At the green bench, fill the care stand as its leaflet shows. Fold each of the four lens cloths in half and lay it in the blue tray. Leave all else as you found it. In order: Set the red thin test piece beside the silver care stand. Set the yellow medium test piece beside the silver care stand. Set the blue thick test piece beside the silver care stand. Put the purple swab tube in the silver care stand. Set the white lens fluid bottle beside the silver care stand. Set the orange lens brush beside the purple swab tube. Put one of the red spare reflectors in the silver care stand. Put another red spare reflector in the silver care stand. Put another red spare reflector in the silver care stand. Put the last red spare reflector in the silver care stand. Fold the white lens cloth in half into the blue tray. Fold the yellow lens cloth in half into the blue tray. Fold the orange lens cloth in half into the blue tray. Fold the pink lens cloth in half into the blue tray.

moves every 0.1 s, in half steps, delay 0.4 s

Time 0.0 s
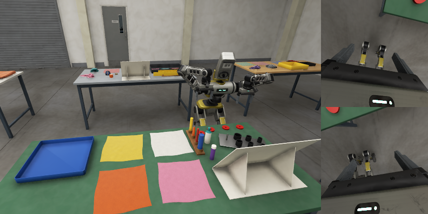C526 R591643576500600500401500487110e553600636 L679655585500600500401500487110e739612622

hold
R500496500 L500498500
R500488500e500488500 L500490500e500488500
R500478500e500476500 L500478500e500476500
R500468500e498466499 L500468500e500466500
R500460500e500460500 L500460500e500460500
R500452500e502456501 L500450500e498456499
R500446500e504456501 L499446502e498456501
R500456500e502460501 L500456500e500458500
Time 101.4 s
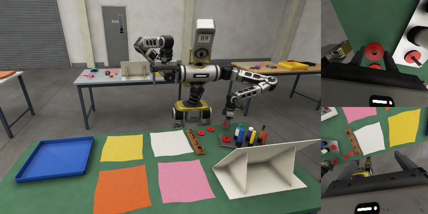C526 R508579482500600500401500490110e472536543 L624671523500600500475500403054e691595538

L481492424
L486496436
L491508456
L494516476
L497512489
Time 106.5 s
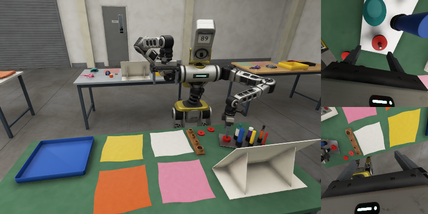C526 R508579482500600500401500490110e472536543 L612666501500600500475500403078e678594523

L474524551500528500500
L475526545500530500503
L477526539502526501500
L480524534502524501500
L486518527500518500500e480506488
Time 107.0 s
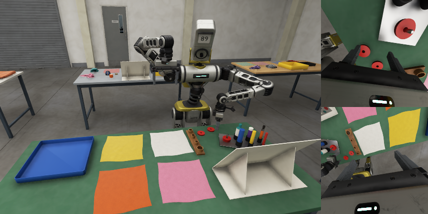C526 R508579482500600500401500490110e472536543 L603671518500600499462500407078e673598520

L491512518500512500500e482502491
L495506509500506500500e493502496
Le500502500
hold
hold
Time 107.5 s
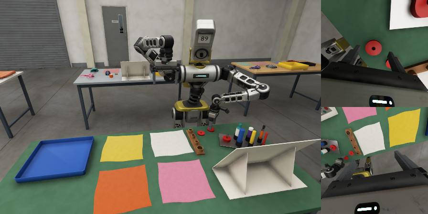C526 R508579482500600500401500490110e472536543 L599676526500600500446500416081e668602517

L500506500
L499512502
L499518502
L499522502
L500522500
L500520500
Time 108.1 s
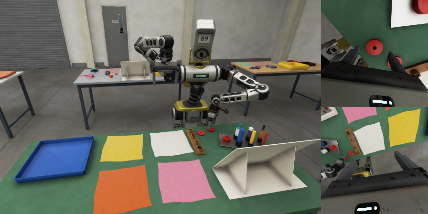C526 R508579482500600500401500490110e472536543 L598678527500600500444500417081e667603516

L500516500
L500510500
L500506500
hold
hold
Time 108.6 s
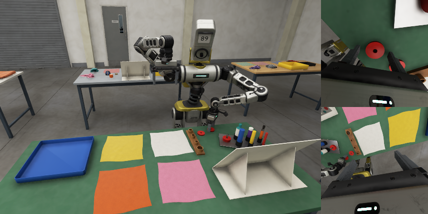C526 R508579482500600500401500490110e472536543 L598683528500600500444500417081e666607517

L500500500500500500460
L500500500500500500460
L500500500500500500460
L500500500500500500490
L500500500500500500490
